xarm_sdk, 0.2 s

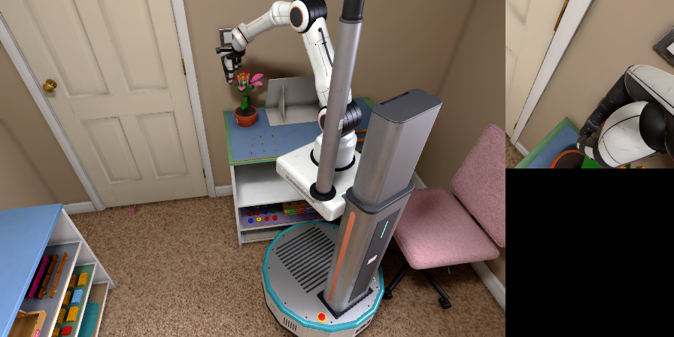R 770 63 1044, 2 5 -100, 99 -14 1, 0, tips 21 56 176, 24 74 178, 9 62 99, -14 58 87, -30 57 79. Base. Camera -574 730 1766, 64 -37 -67, -53 -85 -4
arm.set_servo_cartesian([770.2, 62.6, 1044.0, 179.4, -3.0, 82.1])
arm.set_gripper_position(0)
arm.move_thumb(21.4, 56.3, 176.3)
arm.move_index(23.5, 73.6, 178.2)
arm.move_middle(8.6, 61.9, 98.7)
arm.move_ring(-14.0, 57.8, 87.3)
arm.move_little(-30.2, 56.8, 78.9)
base.move(0.0, 0.0, 0.0)

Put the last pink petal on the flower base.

arm.set_servo_cartesian([773.4, 68.9, 1058.2, 180.9, -3.4, 82.0])
arm.move_thumb(21.4, 59.3, 175.3)
arm.move_index(24.0, 70.1, 177.2)
arm.move_middle(8.6, 62.1, 97.4)
arm.move_ring(-14.1, 58.2, 85.9)
arm.move_little(-29.6, 56.8, 78.8)
base.move(0.1, 0.0, 0.0)
